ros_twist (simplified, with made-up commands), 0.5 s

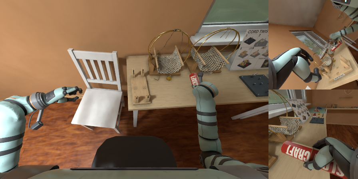R 465 -393 871, 68 6 -73, -9 -98 -16, 39, tips 12 12 104, 17 64 105, 3 62 105. L 334 235 999, 39 -59 -70, -29 64 -71, 15, tips 14 -20 91, 14 -59 92, 5 -36 62. Base. Head 0 50. Camera 130 1 1358, 54 0 -84, 0 -100 0

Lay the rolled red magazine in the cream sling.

right_twist: {linear: {x: -0.005, y: 0.001, z: 0.006}, angular: {x: 0.02, y: 0.00, z: -0.04}}
right_gripper: {position: 0.024}
right_thumb: {thumb_x: 0.000, thumb_y: 0.000, thumb_z: 0.000}
right_index: {index_x: 0.000, index_y: 0.000, index_z: 0.000}
right_middle: {middle_x: 0.000, middle_y: 0.000, middle_z: 0.000}
left_twist: {linear: {x: 0.000, y: -0.001, z: 0.000}, angular: {x: 0.00, y: 0.00, z: 0.00}}
left_gripper: {position: 0.015}
left_thumb: {thumb_x: 0.000, thumb_y: 0.000, thumb_z: 0.000}
left_index: {index_x: 0.000, index_y: 0.000, index_z: 0.000}
left_middle: {middle_x: 0.000, middle_y: 0.000, middle_z: 0.000}
cmd_vel: {linear: {x: 0.000, y: 0.000}, angular: {z: 0.000}}
head: {pan: 0.00, tilt: 0.00}
